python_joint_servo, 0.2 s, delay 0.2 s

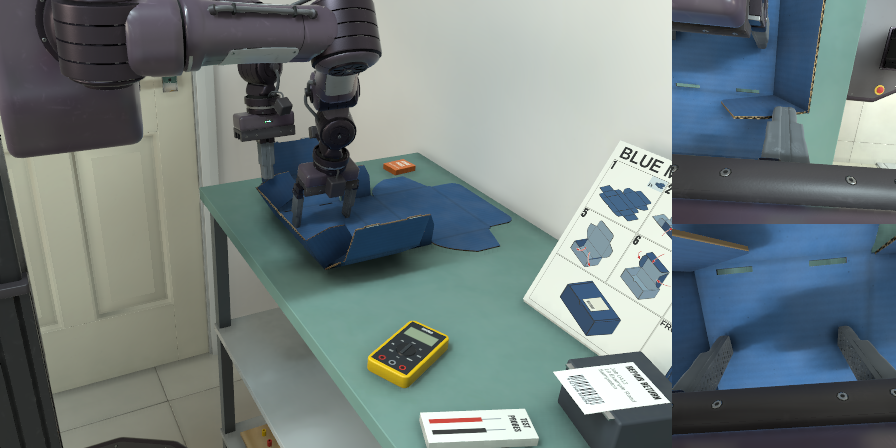R joints 89 4 -122 75 -47 10 75, 490 51 867, 0 21 -98, 100 0 0, 100. L joints 98 42 -115 116 -62 -1 72, 403 124 945, 0 -14 -99, -100 -1 0, 0. Torso joints 803. Base. Camera -40 -1013 1470, 41 78 -46, 89 -45 4
right.servo_j([1.554, 0.070, -2.122, 1.315, -0.824, 0.172, 1.307])
right.gripper.move(0.100)
left.servo_j([1.710, 0.738, -2.012, 2.025, -1.075, -0.017, 1.256])
left.gripper.move(0.000)
torso.move(0.803)
base.move(0.000, 0.000, 0.000)

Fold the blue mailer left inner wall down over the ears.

right.servo_j([1.542, 0.065, -2.130, 1.303, -0.817, 0.172, 1.300])
left.servo_j([1.773, 0.787, -1.968, 2.067, -1.136, 0.012, 1.265])
torso.move(0.802)
